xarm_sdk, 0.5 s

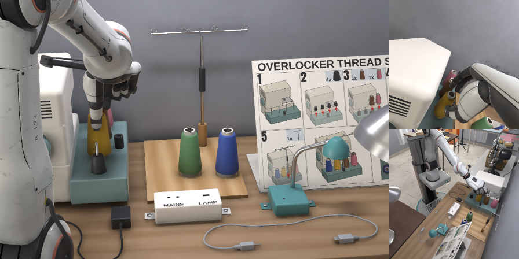R 653 118 172, 22 21 -95, 95 18 26, 53, tips 21 30 177, 34 105 178, 9 103 178, -14 57 89, -31 56 82. Base. Camera -580 -394 746, 88 21 -43, 23 -97 -1
arm.set_servo_cartesian([653.4, 118.1, 171.9, 164.9, -9.4, 103.4])
arm.set_gripper_position(328)
arm.move_thumb(21.1, 30.2, 176.8)
arm.move_index(34.2, 104.8, 177.8)
arm.move_middle(9.4, 103.3, 178.4)
arm.move_ring(-13.8, 57.4, 88.7)
arm.move_little(-30.8, 56.1, 81.8)
base.move(0.0, 0.0, 0.0)

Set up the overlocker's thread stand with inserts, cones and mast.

arm.set_servo_cartesian([684.7, 13.0, 168.2, 163.2, -5.1, 97.8])
arm.set_gripper_position(327)
arm.move_thumb(21.3, 30.2, 176.9)
arm.move_index(34.2, 102.9, 178.6)
arm.move_middle(9.4, 103.6, 178.3)
arm.move_ring(-13.8, 57.4, 92.8)
arm.move_little(-30.3, 55.2, 85.0)
base.move(-0.2, 0.0, 0.0)
